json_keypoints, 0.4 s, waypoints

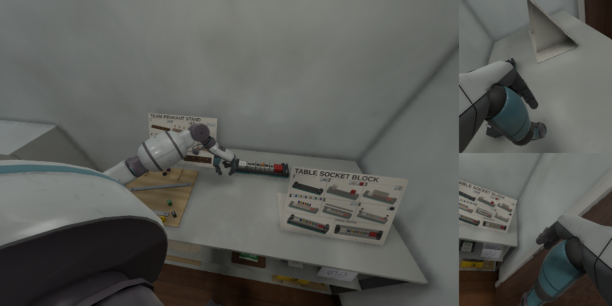R 151 -498 588, 0 0 -100, 100 0 0, 119, tips 21 -14 152, 30 130 154, 6 130 154. L 526 347 102, -12 -9 -99, -54 84 -1, 17, tips 22 -32 153, 23 -84 155, 9 -55 93. Base. Head 34 44. Camera 123 46 731, 59 40 -70, 56 -83 0
{"right": {"points": [150.6, -498.3, 708.4, 81.1, -498.3, 588.5, 220.1, -498.3, 588.4], "thumb": [21.3, -13.7, 151.9], "index": [29.9, 129.7, 153.6], "middle": [5.8, 130.3, 154.5]}, "left": {"points": [540.2, 357.9, 221.1, 516.1, 362.6, 102.1, 536.4, 331.4, 102.6], "thumb": [21.7, -31.8, 153.3], "index": [23.1, -84.1, 154.5], "middle": [8.7, -54.6, 92.8]}, "base": [0.0, 0.0, 0.000], "head": [0.598, 0.772]}

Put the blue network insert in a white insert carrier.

{"right": {"points": [151.0, -498.3, 708.3, 81.3, -498.5, 588.4, 220.3, -498.5, 588.2], "thumb": [21.2, -13.5, 151.9], "index": [30.0, 129.5, 153.6], "middle": [5.7, 130.2, 154.5]}, "left": {"points": [393.3, 441.3, 221.8, 373.7, 448.7, 102.2, 395.4, 418.6, 102.5], "thumb": [21.9, -31.7, 153.3], "index": [23.1, -84.3, 154.5], "middle": [8.7, -54.6, 92.5]}}
